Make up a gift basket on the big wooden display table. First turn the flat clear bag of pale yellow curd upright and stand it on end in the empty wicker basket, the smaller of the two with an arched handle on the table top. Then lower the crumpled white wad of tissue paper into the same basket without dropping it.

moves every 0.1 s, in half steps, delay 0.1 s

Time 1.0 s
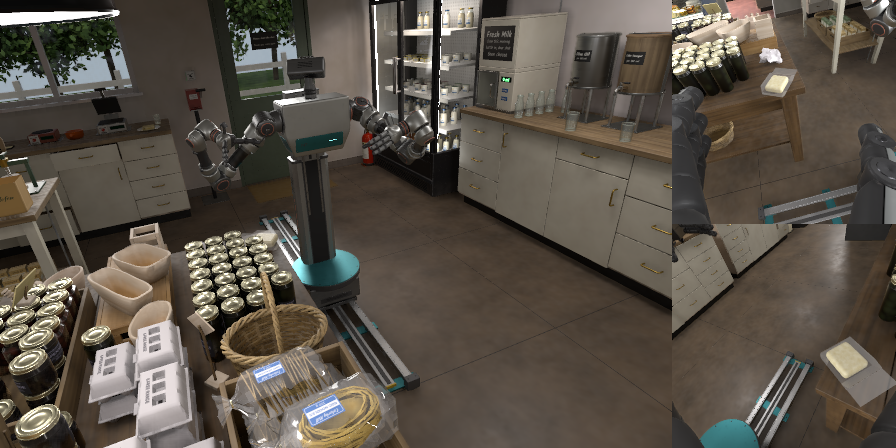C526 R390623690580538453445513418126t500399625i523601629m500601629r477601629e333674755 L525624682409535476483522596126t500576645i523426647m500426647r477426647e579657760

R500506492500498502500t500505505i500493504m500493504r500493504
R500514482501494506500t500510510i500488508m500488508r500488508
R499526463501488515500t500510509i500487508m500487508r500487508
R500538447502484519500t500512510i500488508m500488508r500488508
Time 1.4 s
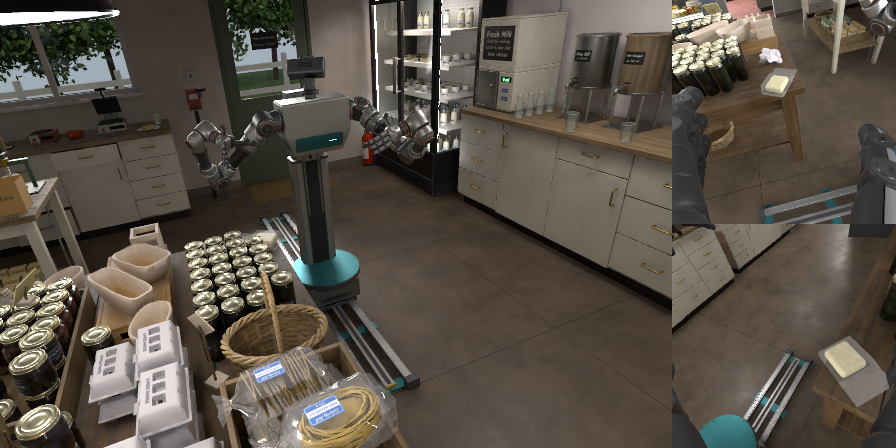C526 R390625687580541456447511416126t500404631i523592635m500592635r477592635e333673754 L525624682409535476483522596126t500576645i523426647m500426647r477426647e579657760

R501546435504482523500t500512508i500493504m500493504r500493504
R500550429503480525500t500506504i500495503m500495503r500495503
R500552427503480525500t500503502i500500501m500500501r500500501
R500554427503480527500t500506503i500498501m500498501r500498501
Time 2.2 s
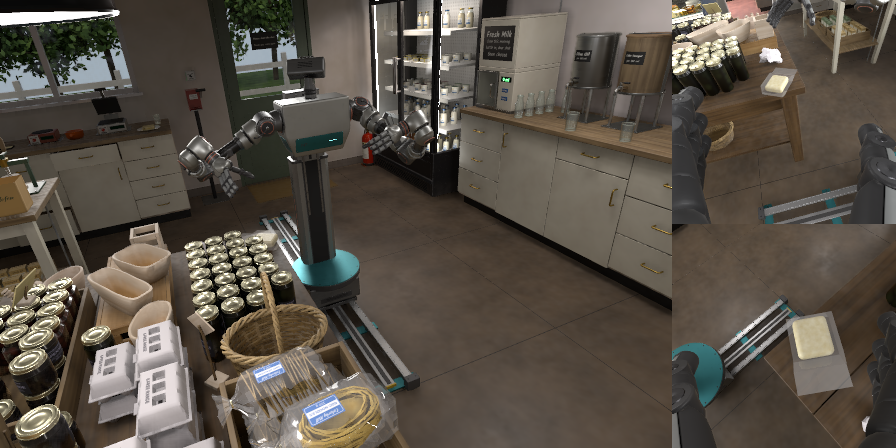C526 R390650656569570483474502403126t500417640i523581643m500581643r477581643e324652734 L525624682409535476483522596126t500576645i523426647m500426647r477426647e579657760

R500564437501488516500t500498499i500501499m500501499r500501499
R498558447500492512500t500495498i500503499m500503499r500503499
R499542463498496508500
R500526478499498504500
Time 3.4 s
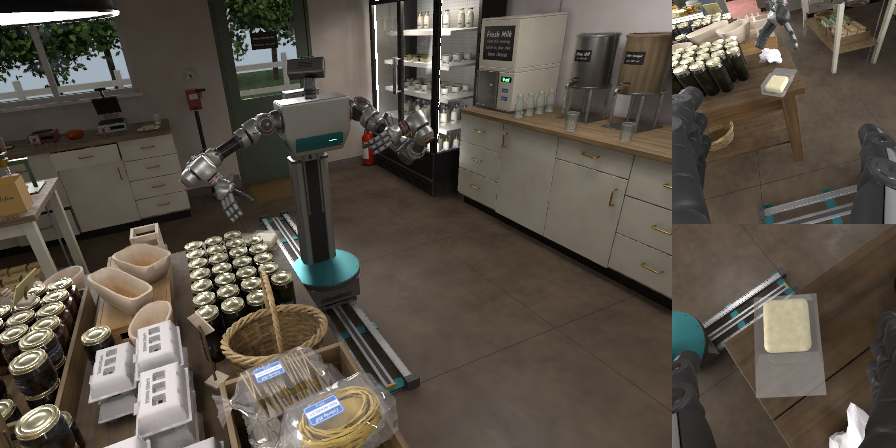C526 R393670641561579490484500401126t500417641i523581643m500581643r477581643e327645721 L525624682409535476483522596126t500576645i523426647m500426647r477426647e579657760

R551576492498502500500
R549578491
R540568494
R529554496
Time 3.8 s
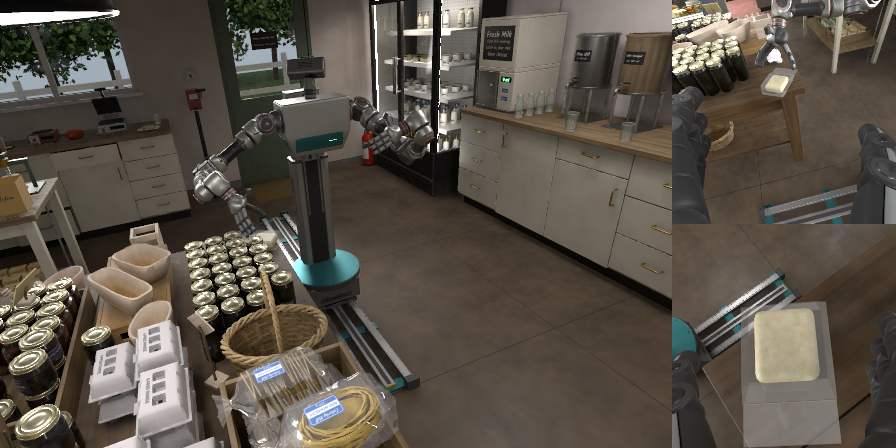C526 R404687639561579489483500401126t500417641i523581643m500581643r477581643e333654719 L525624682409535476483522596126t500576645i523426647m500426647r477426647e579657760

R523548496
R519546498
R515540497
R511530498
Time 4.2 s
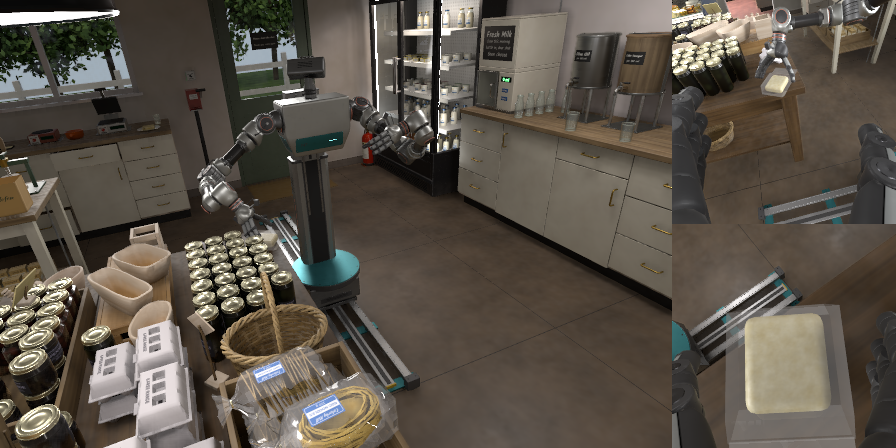C526 R409698638561579489483500401126t500417641i523581643m500581643r477581643e337660719 L525624682409535476483522596126t500576645i523426647m500426647r477426647e579657760

R506516499
hold
hold
Rt500505503i500496502m500496502r500496502 Lt500497500i500503500m500503500r500503500
Rt500507504i500494503m500494503r500494503 Lt500491500i500509500m500509500r500509500
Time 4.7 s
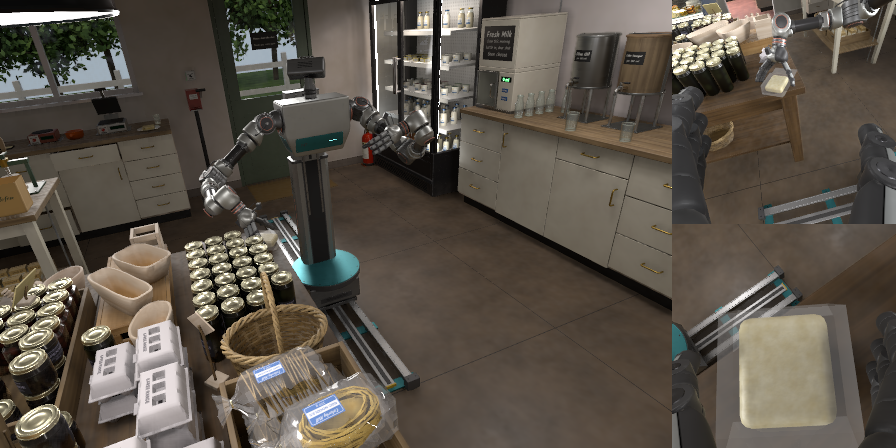C526 R410700638561579489483499401126t500417641i523581643m500581643r477581643e339661719 L525624682409535476483522596126t500576645i523426647m500426647r477426647e579657760

Lt500488500i500512500m500512500r500512500
Ri500495502m500495502r500495502 Lt500490500i500511500m500511500r500511500
Rt500502501i500496502m500496502r500496502 Lt500492500i500511500m500511500r500511500
Rt500502501i500497501m500497501r500497501 Lt500493500i500511500m500511500r500511500
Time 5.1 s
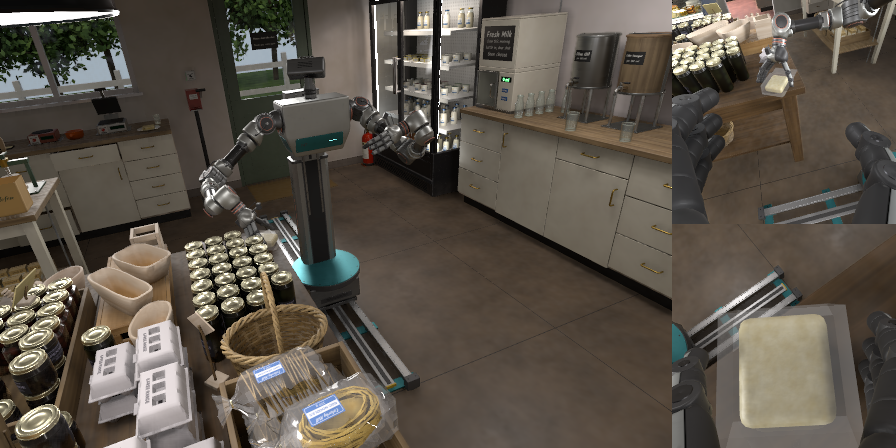C526 R410700638561579489483499401126t500424644i523575646m500575646r477575646e339661719 L525624682409535476483522596106t500563645i523440647m500440647r477440647e579657760

Rt500503501i500494501m500494501r500494501 Lt500494500i500511500m500511500r500511500
Rt500503500 Lt500493500i500511500m500511500r500511500
Rt500503500i500495500m500495500r500495500 Lt500493499i500511500m500511500r500511500
Rt500504500i500496500m500496500r500496500 Lt500492499i500511500m500511500r500511500
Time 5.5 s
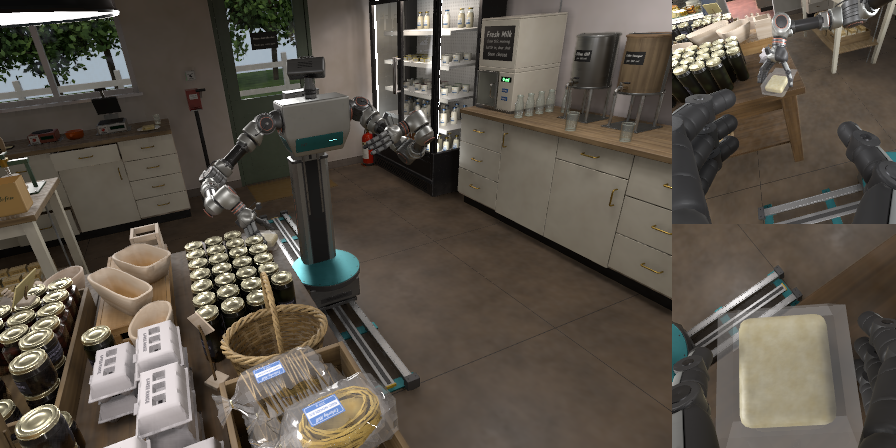C526 R410700638561579489483499401124t500427645i523568647m500568647r477568647e339661719 L525624682409535476483522596085t500556646i523453647m500453647r477453647e579657760

Rt500504500i500496500m500496500r500496500 Lt500491500i500512500m500512500r500512500
R500502500t500504500i500496500m500496500r500496500 Lt500490500i500505500m500505500r500505500
Rt500503499i500496499m500496499r500496499 Lt500489500i500505500m500505500r500505500
Rt500503499i500497499m500497499r500497499 Lt500490500
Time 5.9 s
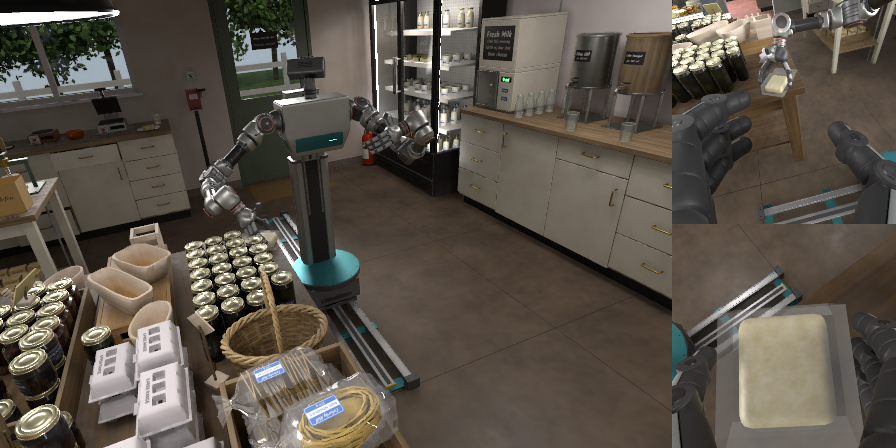C526 R410701638561579489483499401114t500432646i523563647m500563647r477563647e339661719 L525624682409535476483522596065t500546645i523464647m500464647r477464647e579657760

Rt500504500i500496500m500496500r500496500 Lt500490500
Rt500503500i500495500m500501500r500501500 Lt500498499i500503499m500503499r500503499
Rt500499500i500495500 Lt500499500i500501500m500501500r500501500
Ri500495500 Lt500499500
Ri500495500 Lt500494500i500502500m500502500r500502500
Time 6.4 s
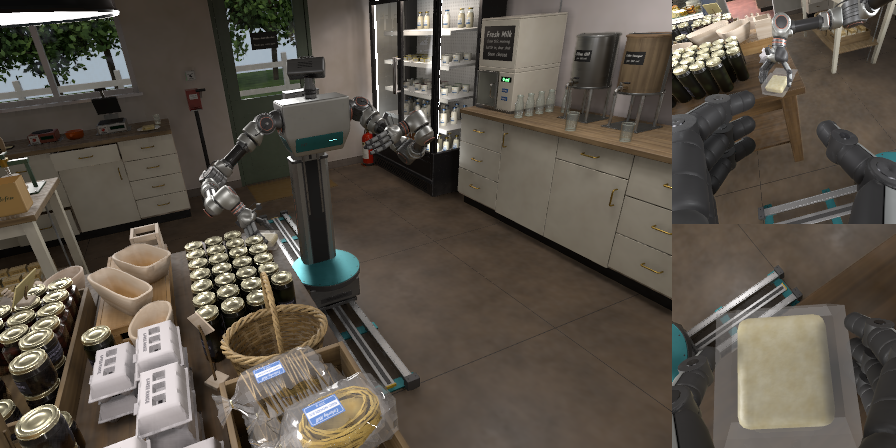C526 R410701638561579489483499401112t500433645i523557646m500562646r477562646e339662719 L525624682409535476483522596053t500538645i523467647m500467647r477467647e579657760

Ri500494500 Lt500498500i500500499m500500499r500500499
Ri500494500 Lt500498500i500501500m500501500r500501500
Ri500494500 Li500499500m500499500r500499500
Ri500494500
Rt500502500i500499500m500499500r500499500
Rt500508502i500497501m500497501r500497501
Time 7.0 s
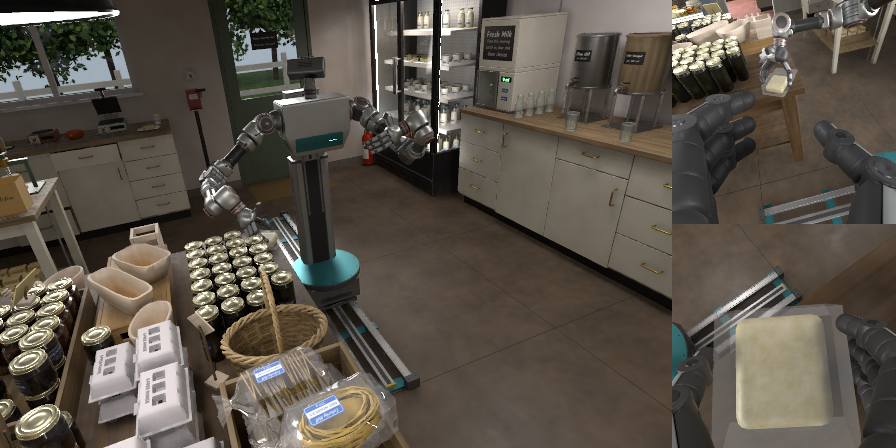C526 R410701638561579489483499401112t500432645i523551646m500562646r477562646e339661719 L525624682409535476483522596050t500535645i523467646m500467646r477467646e579657760

Rt500513502i500496501m500495501r500495501
Rt500514502i500493500m500494501r500494501
R500500500i500491500
Ri500490500m500494501r500494501
Rm500494501r500494501
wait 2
R500502500502500500500
Rt500511501i500490500m500494500r500494500
hold
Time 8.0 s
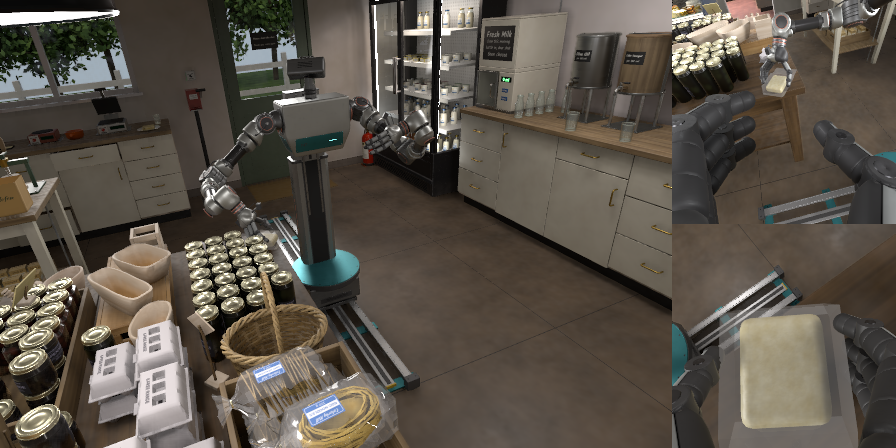C526 R410701638561579489483500401100t500439645i523548646m500557647r477557647e339661719 L525624682409535476483522596050t500535645i523467646m500467646r477467646e579657760

hold
R500502502
hold
hold
Rt500511500i500489499m500494500r500494500
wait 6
R498500502
R496488501
R496472501t500511500i500488500m500493500r500493500
R494448501 L499496504502496500500
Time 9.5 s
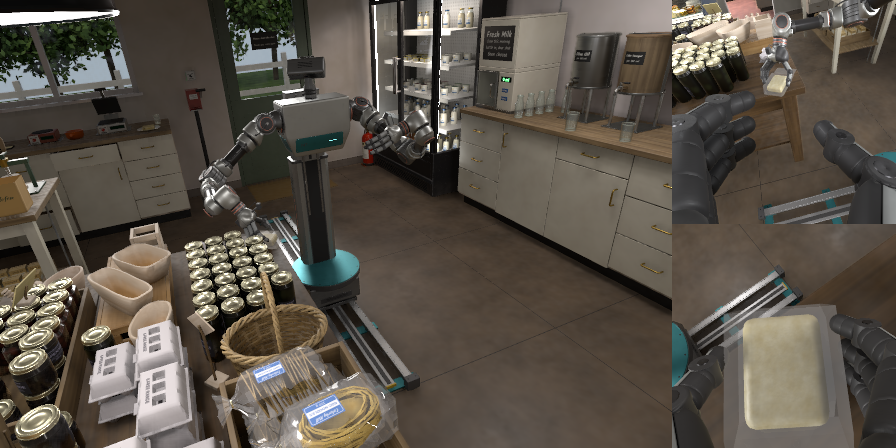C526 R410700638561579489483500401094t500443645i523546646m500554647r477554647e338661719 L525625682409535476483522596050t500535645i523467646m500467646r477467646e579657760

R491430502 L499492506506492503500
R495420505502500502500e488472487 L498486512511486506500
R505420507506504503500 L495480515517478507500
R522420512510510502500 L495476517519474508500
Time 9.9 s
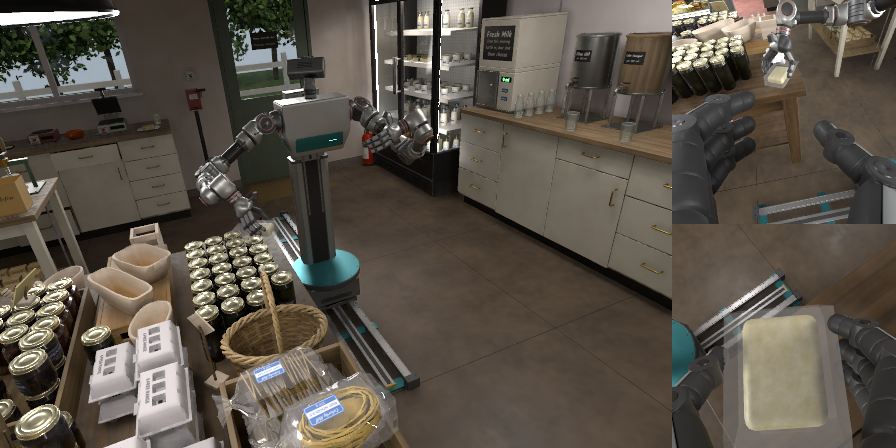C526 R408686639560579489483500402091t500443644i523544646m500552647r477552647e335655717 L525623683410534472477517596050t500535645i523467646m500467646r477467646e580658762

R541418520513516505500 L495472517521472508500
R558422526517520505500 L494472519520472510500
R568428528521522506500 L496474520520472510500
R572430528521524506500 L495474517520472510500
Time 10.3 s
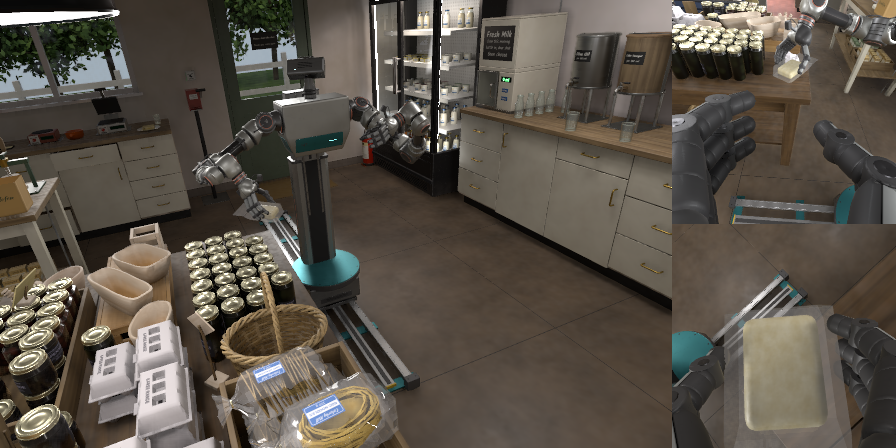C526 R416669643556582491471509405091t500444644i523544646m500552647r477552647e337649710 L523617687415534459456500590050t500535645i523467646m500467646r477467646e584658766

R574430529521526508500 L495472517520472510500
R572436528523526509500 L494472519520472510500
R568442526523526507500 L494474519521472508500
R566452525523526507500e559478450 L493474517521472508500
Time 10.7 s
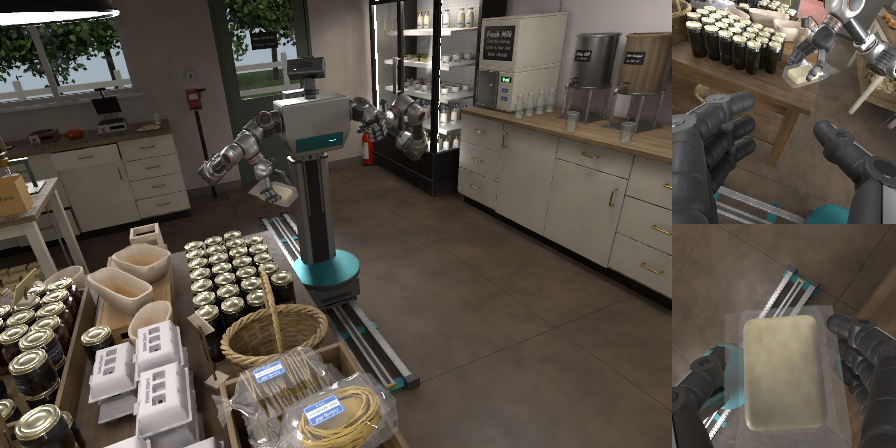C526 R432654649549587494452522415090t500444644i523544646m500551647r477552647e348646698 L522611691423535446438482577050t500535645i523467646m500467646r477467646e588655769

R562460524523526507500e548462454 L493472517520472510500
R557470521523526507500e545460460 L492472519520472510500
R553476521523526507500e541466467 L494472519521472508500
R551482520523526507500e538466471 L495472517521472508500e507458483
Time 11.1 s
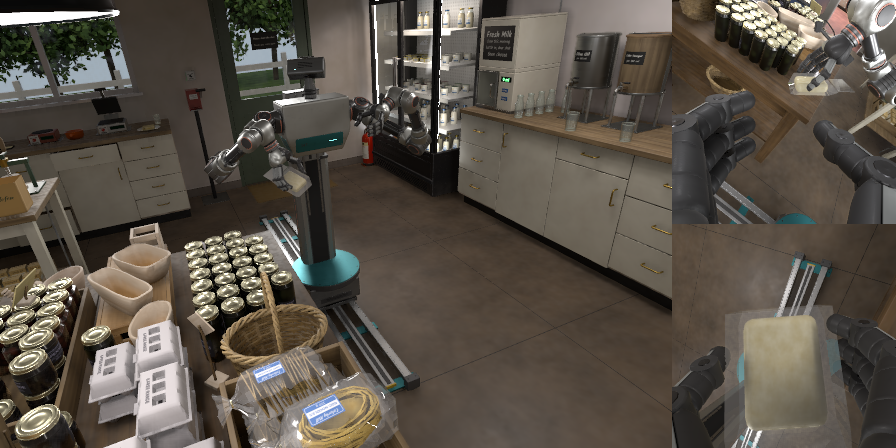C526 R446645655544590500434532432090t500444644i523544646m500551647r477551647e360639687 L521605694434540437425467557050t500535645i523467646m500467646r477467646e593647769

R547488519521526508500e536468474 L493472517520472510500
R548490517521526508500e537472477 L491472517520472510500
R548488517523526507500e545480478 L493472517523472509500
R548488517523528507500e545480480 L493470517523472509500
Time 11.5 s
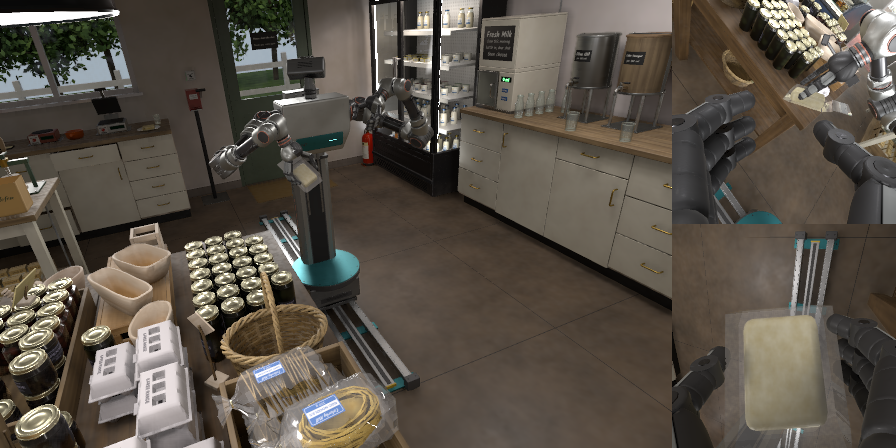C526 R457642659538592507420537453090t500444644i523544646m500551647r477551647e369631681 L519599698445546430418454533050t500535645i523467646m500467646r477467646e594638766

R547490519523526507500e538476483 L493470517520472510500
R547490519521526506500 L493472517520472510500
R548488517521526508500 L493472517521472508500
R548490517523526509500e543484488 L493472517521472508500
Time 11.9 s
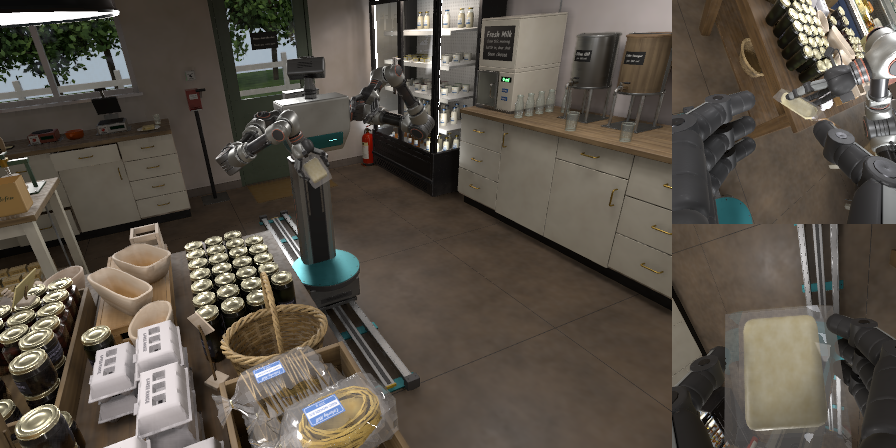C526 R468640664536592516411539477090t500444644i523544646m500551647r477551647e379627677 L518592702457554428417444507050t500535645i523467646m500467646r477467646e594625760

R547490519523526507500e537476489 L493472515521472508500e491428486
R546488517521526506500e538482491 L493472515521472508500e502416500
R546488517521526506500 L493470517521472508500e506406511
R547490519523526509500 L493470517520472510500e505408517
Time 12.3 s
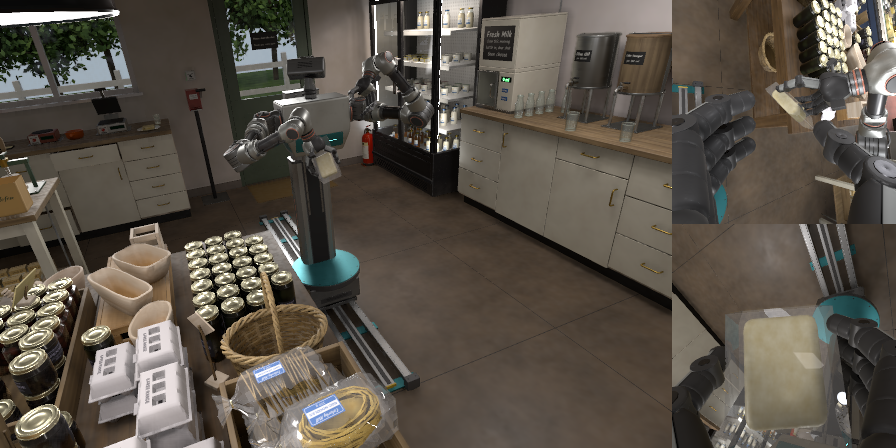C526 R479638668534591524406535503090t500444644i523544646m500551647r477551647e388623675 L517587705469564429423440479050t500535645i523467646m500467646r477467646e593608757

R547490519523528509500 L493472517520472510500e500410520
R547490519521528506500 L493472515521472508500e496412522
R546490517521526506500 L491474513521472508500e490418520
R546490517523526507500 L489490502520474510500e487436516
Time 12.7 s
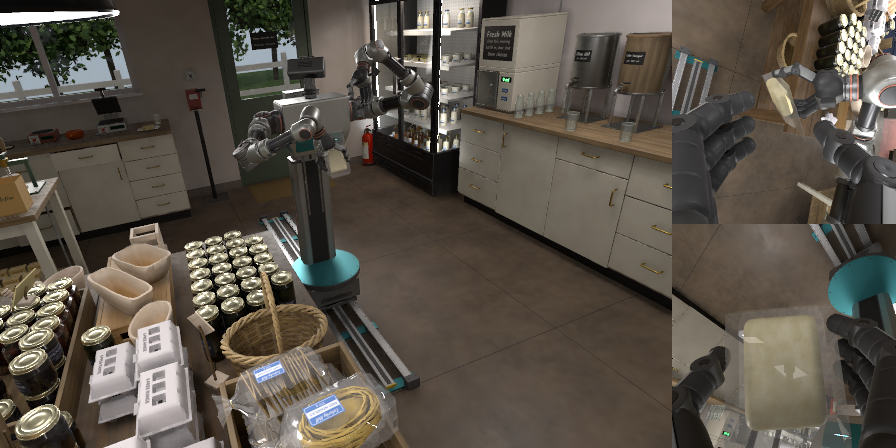C526 R489635672535588533408526528090t500444644i523544646m500551647r477551647e398623674 L516580709480573434435440454050t500535645i523467646m500467646r477467646e592587761

R547490519523526507500 L488512487518476510500e485460503
R546492517521524506500 L488540467511484506500e488496487
R540492514517522505500 L488560455506494503500e494526478
R529494510513516505500 L491552462
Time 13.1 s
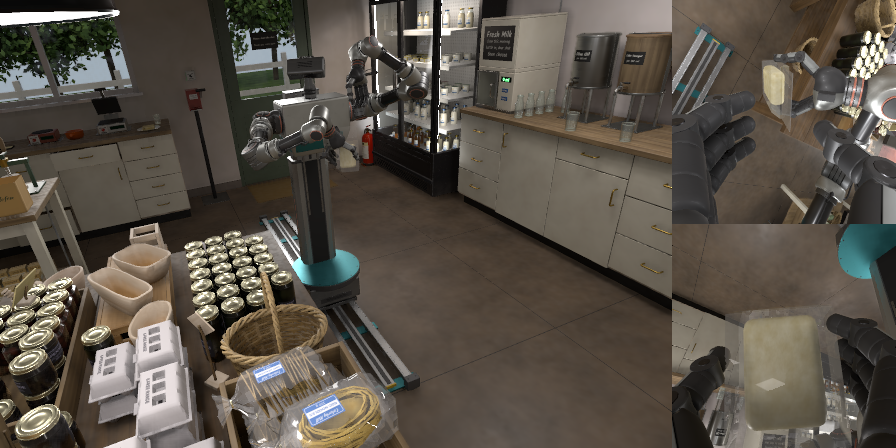C526 R500633677537584540414514549090t500444644i523544646m500551647r477551647e408623674 L513583706486580442448444436050t500535645i523467646m500467646r477467646e589579762

R515496507508510502500 L494532476
R505496505504504501500 L496514491
hold
R500498500 L500500502
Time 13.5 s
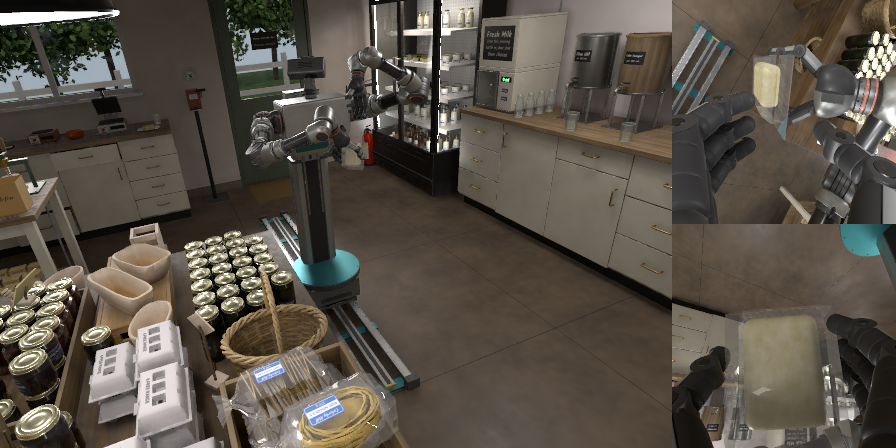C526 R504632678538582543418508557090t500444644i523543646m500551647r477551647e411623674 L512591700486580442449444435050t500535645i523467646m500467646r477467646e589583759

hold
hold
R500500500
B502500498
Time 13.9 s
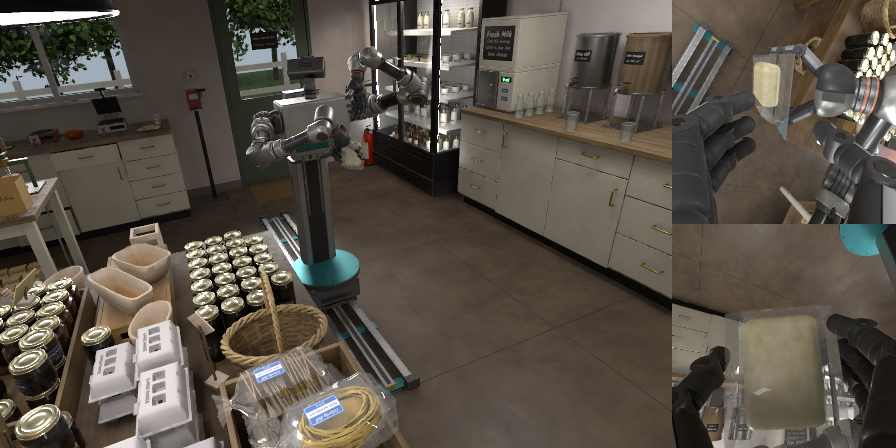C526 R504632678538582543418508557090t500444644i523544646m500551647r477551647e411623674 L512591700486580442449444435050t500535645i523467646m500467646r477467646e589583759

B506500493
B512500486
B520500478
B527501470
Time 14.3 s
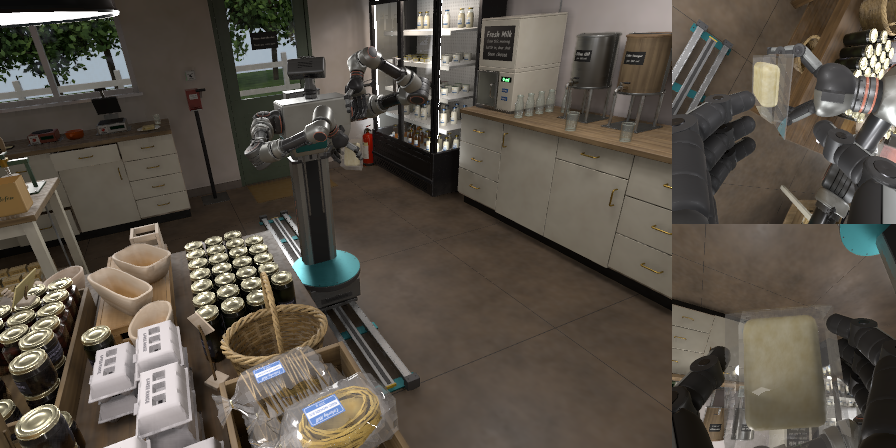C526 R502632675539582542420508559090t500444644i523544646m500551647r477551647e409623673 L510591697485580442447444436050t500535645i523467646m500467646r477467646e589583753

B533502463
B540502457
B546504452
B550507446
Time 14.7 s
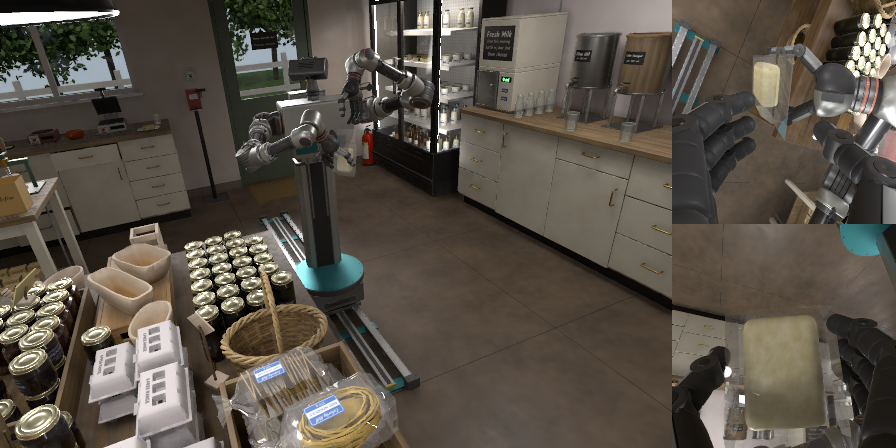C526 R493632657544582537427508568090t500444644i523544646m500551647r477551647e400623665 L504591678478580444440444442050t500535645i523467646m500467646r477467646e588583725

B555510441
B559513438
B562516435
B563521432
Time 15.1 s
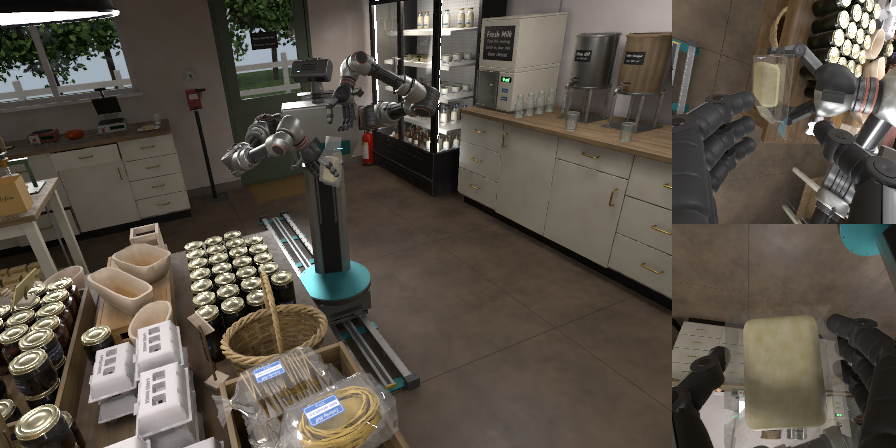C526 R478632631550582529440508580090t500444644i523544646m500551647r477551647e388623655 L492591649469580449431444454050t500535645i523467646m500467646r477467646e583583681

B564525430
B563528430
B561532431
B559534432
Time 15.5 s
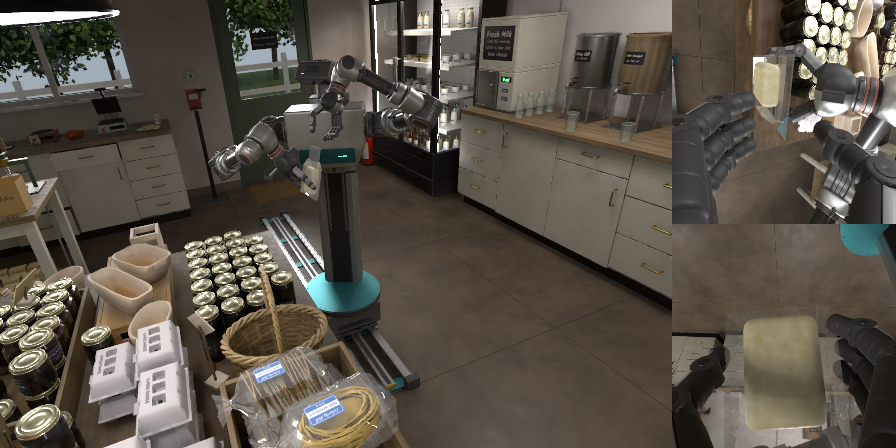C526 R460633604555582518459508591090t500444644i523543646m500551647r477551647e378623648 L478591619459580457423444470050t500535645i523467646m500467646r477467646e574583630

B555536433
B550537436
L501498504498500500500 B545537439
Rt500511501 B539536444
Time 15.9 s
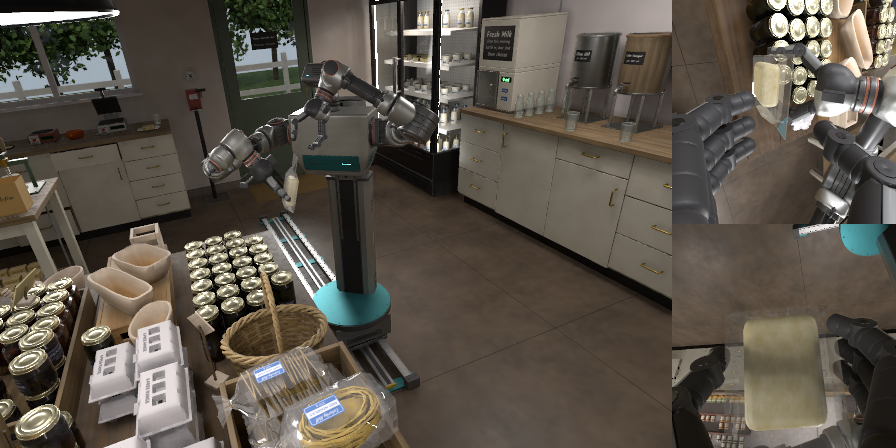C526 R443633584557582506478508597090t500444644i523543646m500551647r477551647e372623644 L464591595451581467418444487050t500535645i523467646m500467646r477467646e560583586

B534534449
B528531454
L500500502 B523527460
B519523467
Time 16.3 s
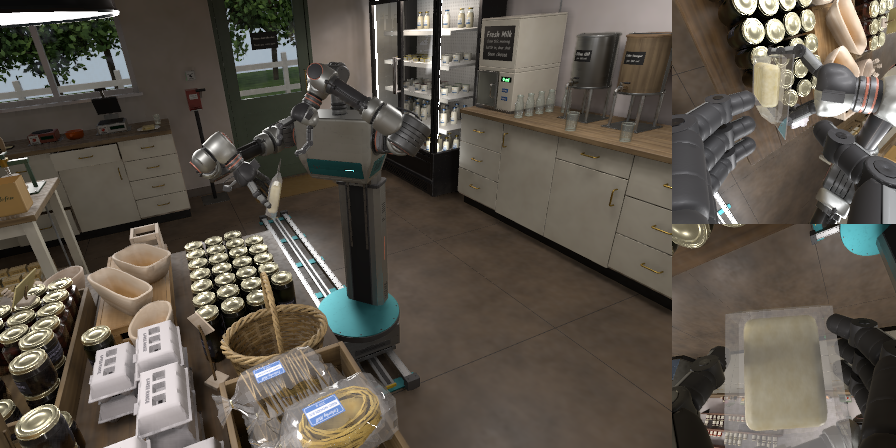C526 R432633574558582497494508600090t500444644i523544646m500551647r477551647e371623645 L454591581446580475417444500050t500535645i523467646m500467646r477467646e547583557

B514519474
B509514481
B505508489
hold
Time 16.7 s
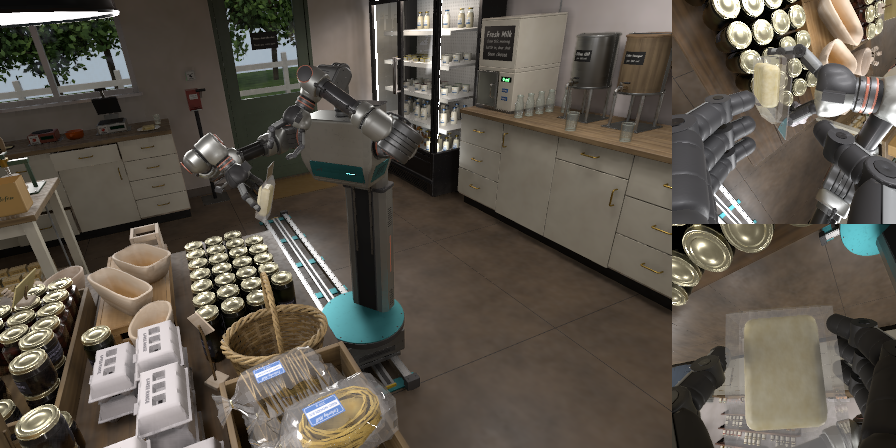C526 R426633570557582492503508600089t500444644i523544646m500551647r477551647e372623646 L449592576444580480417444508050t500535645i523467646m500467646r477467646e540583544

hold
hold
hold
hold
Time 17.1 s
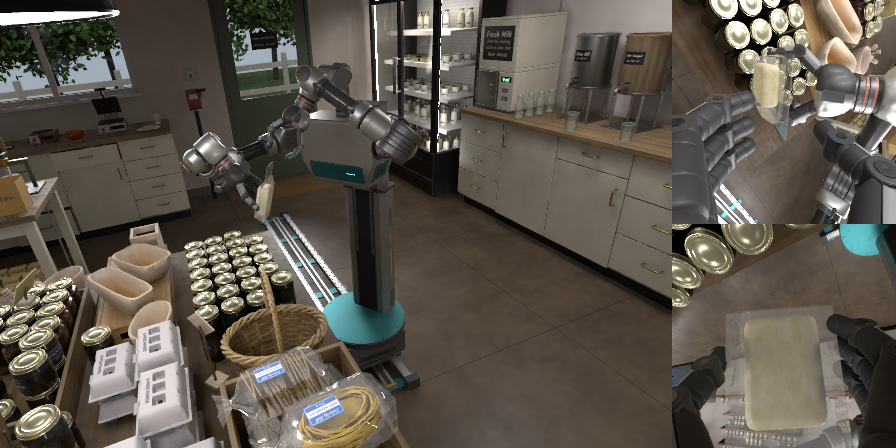C526 R425633571557582492504508600089t500444644i523544646m500551647r477551647e372623646 L448591576444580480417444508050t500535645i523467646m500467646r477467646e539583543

L494508497t500496500i500503500m500503500r500503500
L485518495498502498500t500495500i500505500m500505500r500505500
L473528491497502495500t500495500
L468536488497502495500t500494500i500505500m500505500r500505500
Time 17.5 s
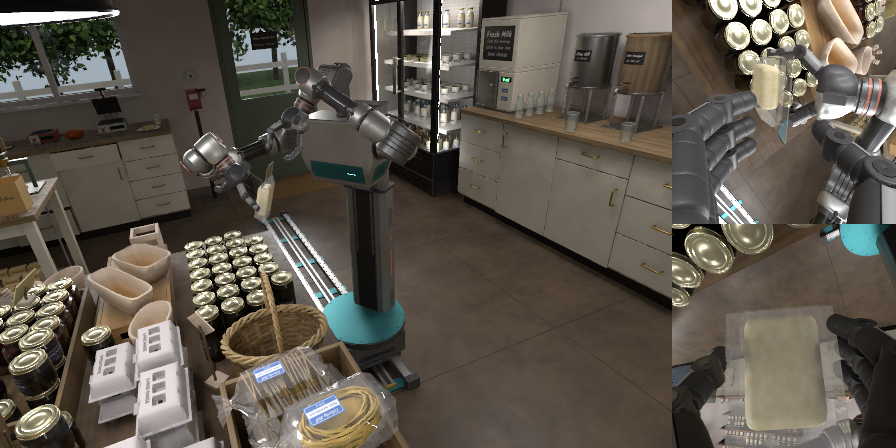C526 R426633570557582492504508600089t500444644i523544646m500551647r477551647e372623646 L447593575444581480417445509045t500533645i523470646m500470646r477470646e538584543

L470540488498502498500t500494500i500505500m500505500r500505500
L476538489t500494500i500505500m500505500r500505500
L481530492t500494500i500505500m500505500r500505500
L487522495t500494500i500505500m500505500r500505500
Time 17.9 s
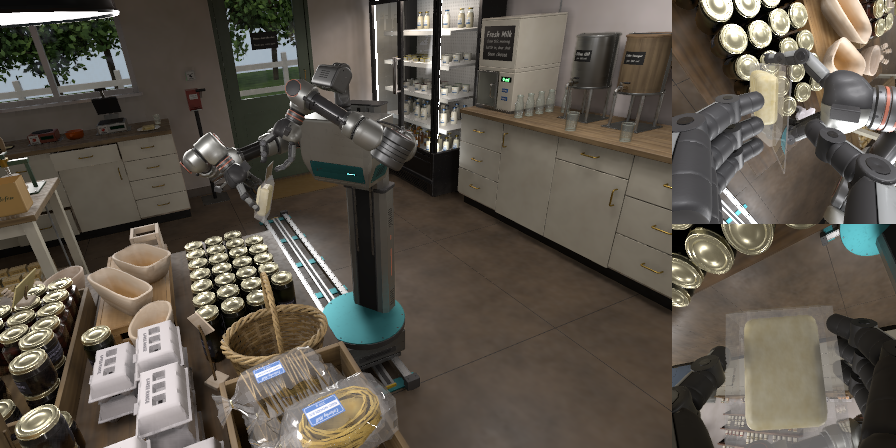C526 R426633570557582492504508600089t500444644i523544646m500551647r477551647e372623646 L440602572446582479416447511033t500527645i523475646m500475646r477475646e534588542

L492512498t500494500i500505500m500505500r500505500
Lt500494500i500505500m500505500r500505500
Lt500494500i500505500m500505500r500505500
Lt500494500i500505500m500505500r500505500
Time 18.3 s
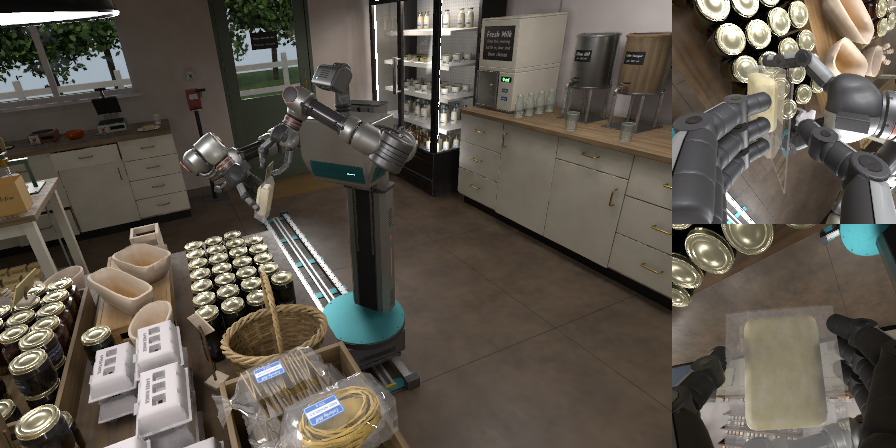C526 R426633570557582492504508600089t500444644i523544646m500551647r477551647e372623646 L438605572446582479416447511021t500520645i523481646m500481646r477481646e533590542

Lt500494500i500505500m500505500r500505500
Lt500494500i500505500m500505500r500505500
Lt500494500i500505500m500505500r500505500
Lt500494500i500505500m500505500r500505500
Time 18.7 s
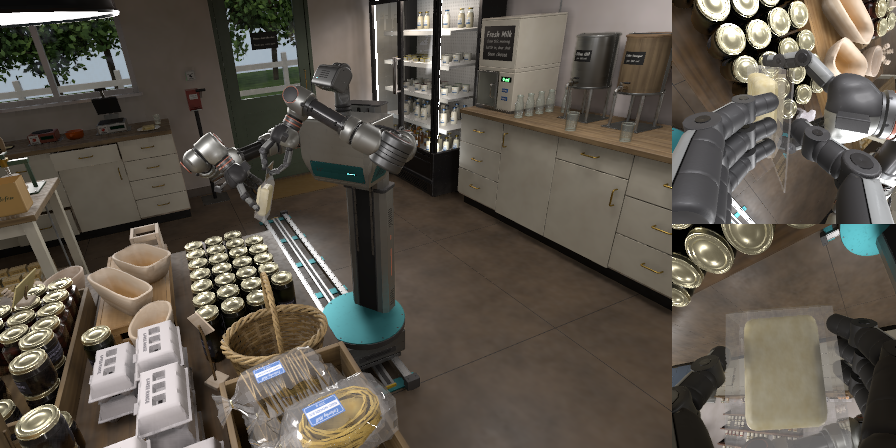C526 R426633570557582492504508600089t500444644i523544646m500551647r477551647e372623646 L438605572446582479416447511009t500513645i523487647m500487647r477487647e533590542

Lt500494500i500505500m500505500r500505500
Li500505500m500505500r500501500
Lt500498500i500501500m500501500r500501500
Lt500494496i500502498m500503498r500504498
Lt500489494i500504497m500505497r500507497
Lt500486493i500507497m500507497r500508497
hold
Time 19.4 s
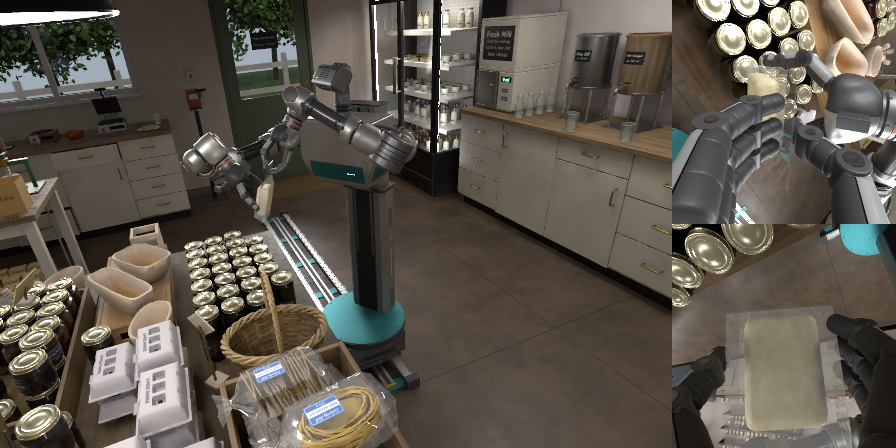C526 R426632570557582492504508600089t500445644i523544646m500551647r477551647e372623646 L438605572446582479416447511000t500508645i523492646m500491647r477490647e533590542

hold
R500500500t500505501i500499500m500497500r500497500 Lr500507497
Rt500501500i500505500m500497500r500497500 Lt500488494
Rt500501500i500506500m500497500r500498500
Rt500501500i500507501m500498501r500498501
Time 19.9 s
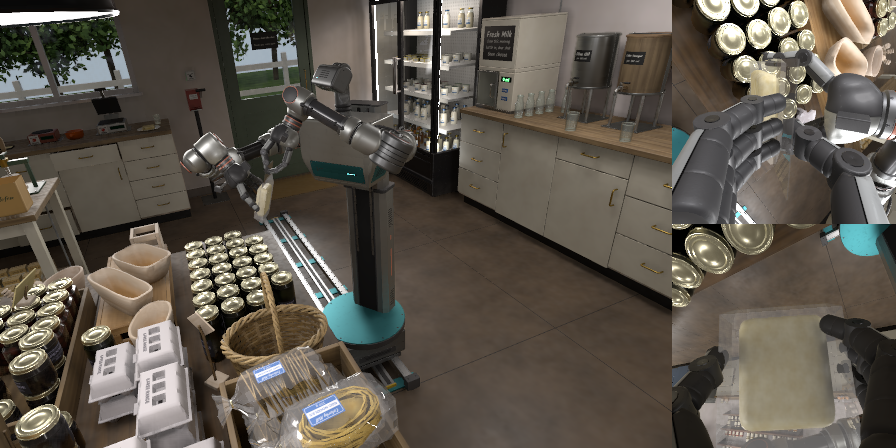C526 R426633570557582492503508600098t500441644i523538646m500556646r477556646e372623646 L438605572446582479416447511000t500507645i523493646m500492646r477491646e533590542

Rt500501500i500508501m500498501r500498501
Rt500500501i500508501m500499501r500499501
Rt500496500i500518500m500504500r500504500
Rt500490500i500526499m500510500r500510500
Rt500486499i500533497m500517499r500517499
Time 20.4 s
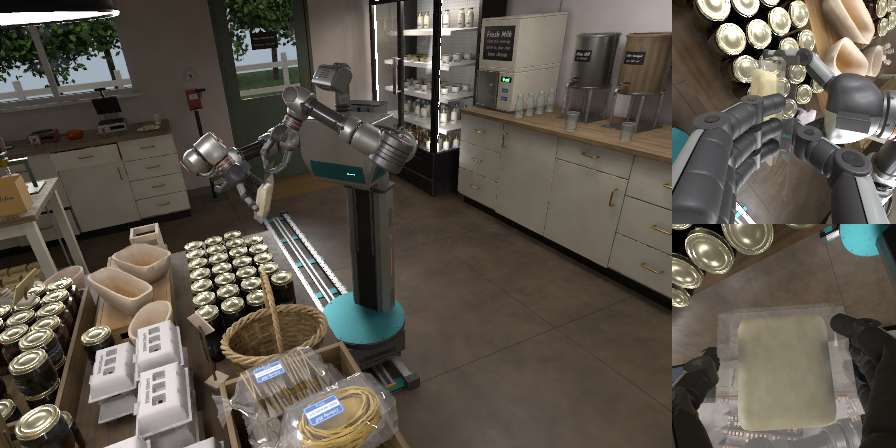C526 R426632570557582492503508600107t500437644i523551647m500561647r477561647e372623646 L438605572446582479416447511000t500507645i523492646m500492647r477491647e533590542

Rt500486499i500523498m500514498r500514498
Rt500491499i500512498m500510497r500510497
Ri500502500m500503499r500504499
Rt500497499
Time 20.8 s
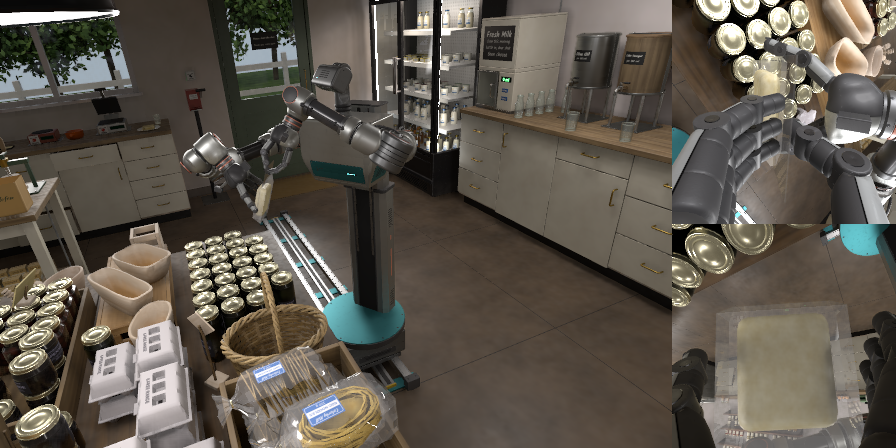C526 R426632570557582492504508600126t500422643i523579644m500577645r477577644e372623646 L438605572446582479416447511000t500507645i523492646m500492647r477491646e533590542

hold
Rt500499500
hold
hold
